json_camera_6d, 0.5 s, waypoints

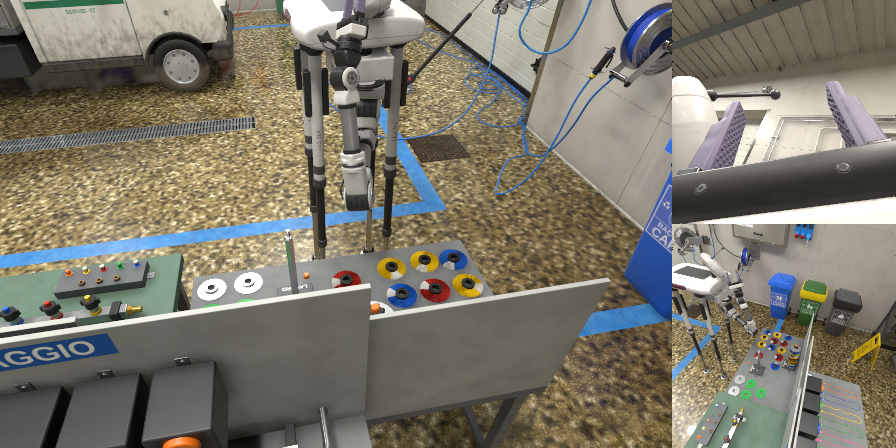R 54 -619 1108, 13 -97 -21, 35 24 -91, 72. Base. Camera 1079, -2 -76 -65
{"arm": {"position": [0.054, -0.619, 1.108], "rotation": [-0.928, -0.049, -0.370, 0.348, 0.242, -0.906], "gripper": 0.072}, "base": [0.000, 0.000, 0.000]}

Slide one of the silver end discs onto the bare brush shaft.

{"arm": {"position": [-0.046, -0.607, 1.096], "rotation": [-0.895, 0.439, -0.074, 0.251, 0.359, -0.899], "gripper": 0.072}, "base": [0.000, 0.000, 0.000]}
